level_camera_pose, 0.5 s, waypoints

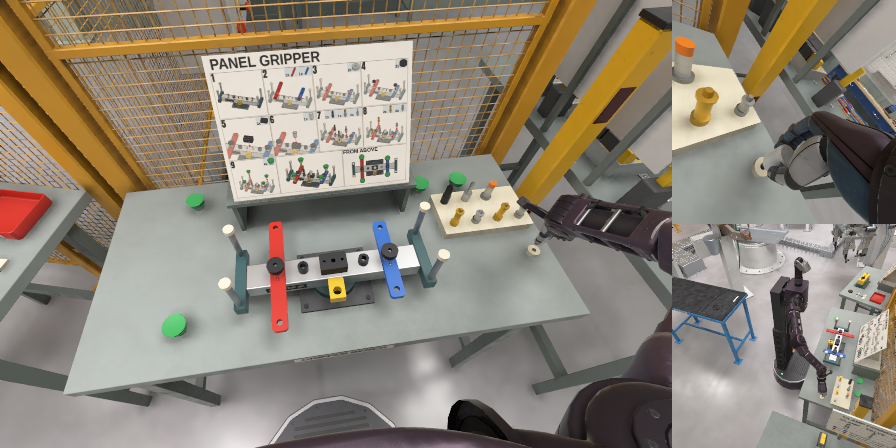R 494 627 400, 0 100 1, 82 -1 57, 19, tips 13 22 104, 20 53 105, 5 53 105, -8 34 50, -18 33 46. Base. Head -8 55. Camera 692, 0 82 57, 100 0 0
R623657350500600501582499557019t500500500i500500500m500500500r500500500l500500500 B500500500 E500500

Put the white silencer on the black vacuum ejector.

R597642346500600500561500579004t502519494i499490497m500491496r500500498l500501498 B500500499 E501500
